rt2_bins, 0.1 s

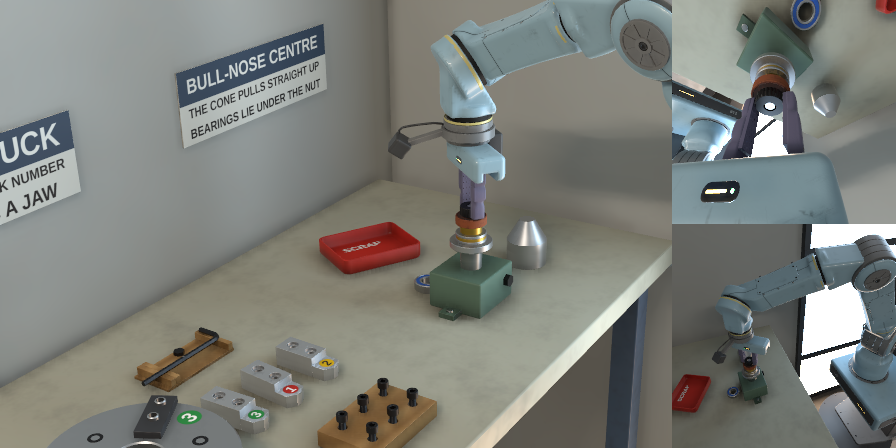R 570 -31 143, 0 0 -100, 78 -63 0, 28. Camera -92 1119 680, 56 -73 -39, -80 -59 -5

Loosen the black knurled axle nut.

0 129 130 128 128 129 174 255
